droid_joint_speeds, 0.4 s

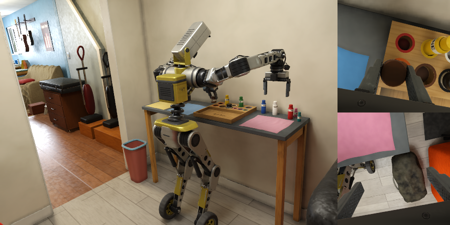R joints 59 124 -53 111 109 -93 -8, 207 -534 239, 0 0 -100, 0 -100 0, 110. L joints 102 26 -113 114 -114 70 -86, 450 67 96, 42 0 -91, -1 -100 0, 41. Torso joints 382. Base. Camera -1152 -1114 598, 65 70 -29, 71 -70 -9

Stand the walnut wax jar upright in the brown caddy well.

[0.00, 0.00, 0.01, 0.00, 0.00, 0.00, 0.00, 0.00, -0.11, -0.57, 0.12, -0.39, 0.08, 0.10, 0.15, 0.66, -0.001, 0.000, 0.000, 0.000]
